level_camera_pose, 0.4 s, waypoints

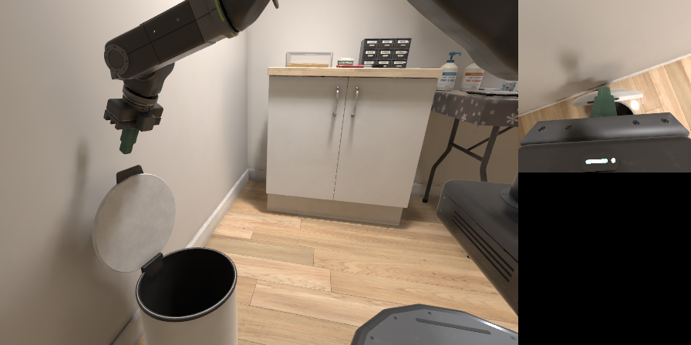R -315 168 606, -44 88 17, 45 6 89, 0. Camera 833, 1 35 94, 100 -1 0
R421542401456588517545506589000

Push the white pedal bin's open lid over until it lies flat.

R413544402453587516538504592000
